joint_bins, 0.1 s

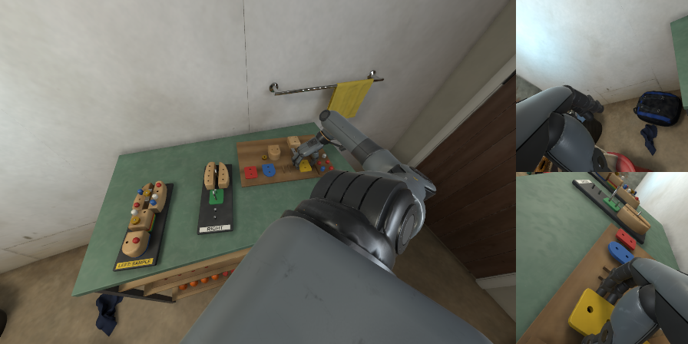R joints -31 54 35 83 98 -84 -85, 260 -629 30, -1 0 -100, 68 73 -1, 52, tips 17 13 124, 27 81 125, 6 81 125, -13 40 64. L joints -10 63 45 133 75 -98 20, 414 443 356, 0 0 -100, -100 0 0, 96, tips 17 13 122, 29 -106 123, 6 -107 125, -18 -107 121. Torso joints 660. Base. Head -52 50. Camera 97 -61 630, 39 -51 -77, -79 -61 0

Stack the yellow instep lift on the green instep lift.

124 129 133 136 129 127 135 98 128 129 127 128 127 128 128 127 128 128 128 127 128 128 128 128 128 128 128 255 128 128 128 128 128 128 128 128 128 128 128 128 128 128 128 128 128 128
